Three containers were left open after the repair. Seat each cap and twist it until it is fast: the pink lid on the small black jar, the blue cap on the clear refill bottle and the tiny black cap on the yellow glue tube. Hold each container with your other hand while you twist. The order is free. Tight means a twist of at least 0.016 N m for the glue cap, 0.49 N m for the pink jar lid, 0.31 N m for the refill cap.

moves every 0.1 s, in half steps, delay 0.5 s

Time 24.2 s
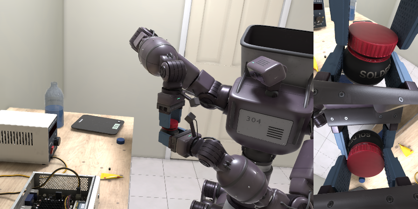C519 R523599487505600498433502426055e492543570 L521610489428504570570498572064e630651452

R502502498507620497500e511484498
R502502500507620497500
R502502500507620497500
R502502500507620497500
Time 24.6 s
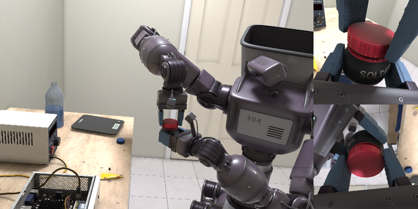C519 R523599487504600497400504500055e493541570 L522610489429504570570499572064e630650453

R502502500507620497500e519476497
R502502500507618497500
R502502500507616497500
R502502498505602497500
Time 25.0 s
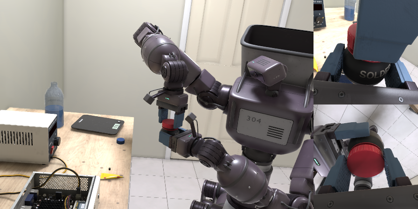C519 R523600487503600498433504574055e496538569 L522610489429504570570499572064e630651453

R502502500505580497500e519478495
R500502500502546498500
hold
hold
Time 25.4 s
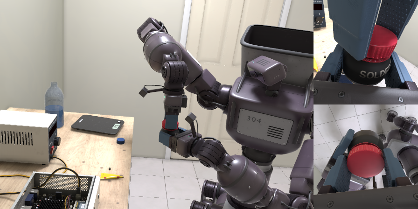C519 R523600487503600499509501600055e500533569 L522610489429504570570498572064e630651453

hold
R502502500502516498500
R502500500502530498500
R502500498502524498500
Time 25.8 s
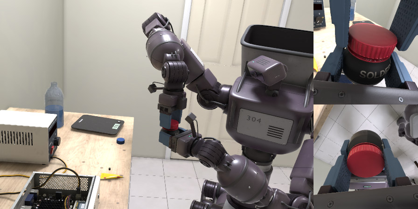C519 R523600487503600499560499580055e504528568 L522610488429504570570498571064e630650453

hold
R500502498500508498500
hold
hold
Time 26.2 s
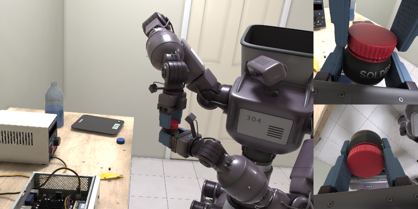C519 R523600487503600499564499577055e504527568 L522610488429504570570498571064e630651453

hold
L496500499498492500530
hold
hold
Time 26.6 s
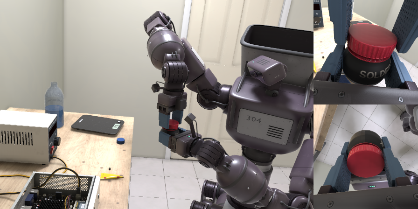C519 R523600487503600500570498571055e505526568 L522610488430503572572498570064e630650453

hold
hold
hold
hold
hold
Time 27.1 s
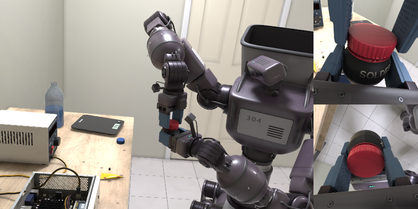C519 R523600487503600499570498571055e505526568 L522610488431504572572498570064e630650453

hold
hold
L505500497
R498500502 L510500492
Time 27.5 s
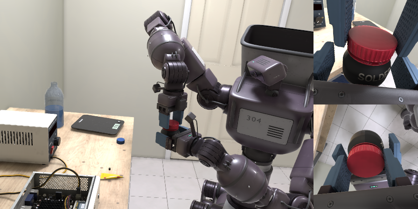C519 R524600487504600499573498569055e506526568 L522610488429504570570498571094e630650453

R493502503 L518498481
R484504509500504500500 L525498474
R462510522502512500500 L530498469
R441516536502520500500e467540547 L532500467
R425518546502524500500 L530500467498500500500
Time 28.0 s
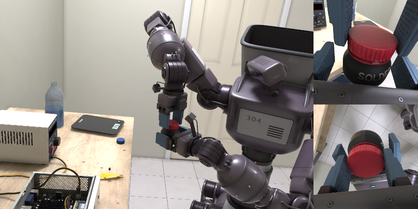C519 R523600487504600499572498569055e506526568 L522610488428504569569499572094e630650452

R422518551502524502500 L530500467496498497500
R424518550502522502500e481540560 L533500465495496495500
R428518550502520502500e514500549 L537504462493494493500
R426514552502520502500e534474540 L538506458491494492500
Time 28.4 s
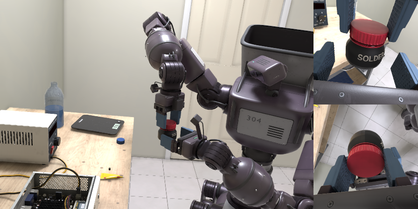C519 R520601489504600500575498567055e504528570 L526609484428504569569498572094e634651450

R419514559502524502500e532478540 L541508452490494490500
R407516565502526500500e526484537 L541508450488494488500
R401520568502526500500e524486527 L534508459490496488500
R397522565502526502500e519488518 L524506470491498492500
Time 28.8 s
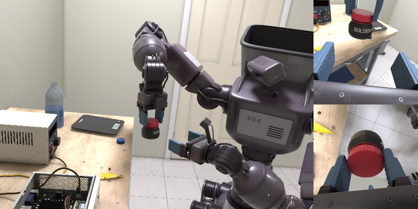C519 R505605498503600500584497554055e497538582 L533609477427507568568499573094e640651446

R396522563502528502500 L513504484
R392522562502528502500
R390524558502528502500
R392528550502528502500 L500502500
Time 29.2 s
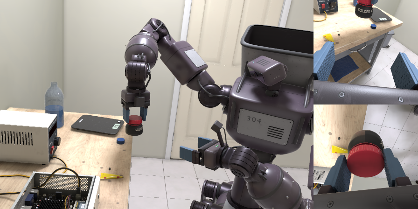C519 R489608510503600500592497540055e503535590 L541611468425517564565499576094e649649439

R390532546502530500500
R387534541502532500500
R386536535502532502500
R385540529502534502500
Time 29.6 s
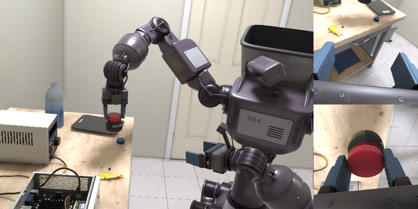C519 R468612523503600500598497522055e505534593 L544612464425522563564500577094e652647436

R387544521502538502500
R388550513502542502500
R402556505502544502500
R418560502502546502500
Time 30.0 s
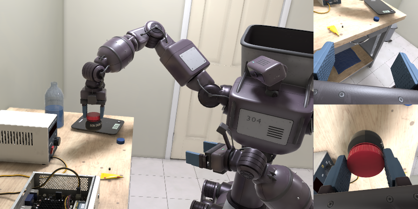C519 R447618532503600500600497501055e499539591 L544612464425522563564500577094e652648436

R445554499502538502500
R470542497500526502500
R489526496500514502500
R498516500
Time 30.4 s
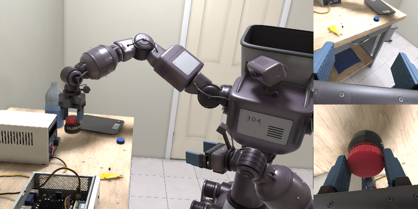C519 R424626536502600501597498476055e488555587 L544612464425522563564500577094e652647436

R500508500
R500506500 L500500500
hold
hold
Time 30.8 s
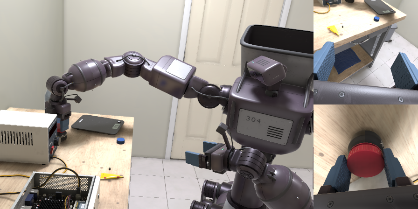C519 R412637537501600501588499453055e481573584 L544612464425522563564500577094e652648436

R500500500500500500500
hold
hold
hold
R500502500500500500519
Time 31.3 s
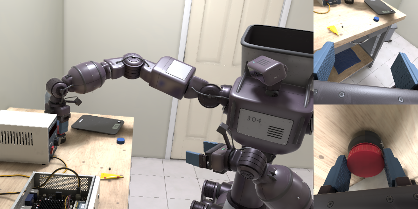C519 R412638536500600501587500450055e481574584 L544612464425521563564500577094e652647437

hold
hold
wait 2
R500498500
hold
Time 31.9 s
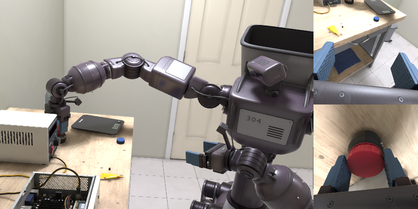C519 R412638536500600501587500450055e481574584 L544612464425521563564500577094e652647436

hold
hold
R500492500500498500500
R500482502500494500500
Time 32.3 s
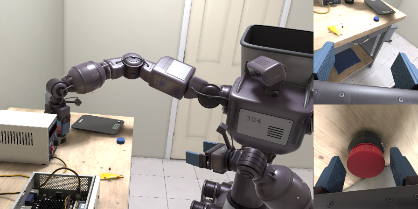C519 R412639536500600501587500450074e481574584 L544612464425521563564500577094e652647436

R497456508501478504500
R493432515504456511500
R486408532507434516500
R482398546511420518500
R475392561515416519500
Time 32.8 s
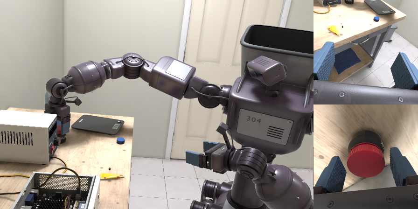C519 R412638536500600501587500451074e481574584 L544612464425521563564500577094e652647436

R474392569517418517500
R470394578522420516500
R469400582526418517500e535450520
R469414584530414515500
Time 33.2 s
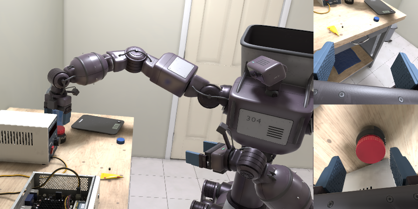C519 R410626540494600503597507476074e484565585 L544612464425521563564500577094e652647436

R469428582534410516500
R474454568538412515500
R481480551540418513500
R487502530531440509500
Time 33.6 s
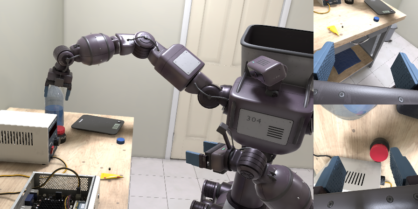C519 R405604553479597507593518533074e492549588 L544612464425521563564500577094e652647436

R491508515519462505500
R497508504510484504500
hold
hold
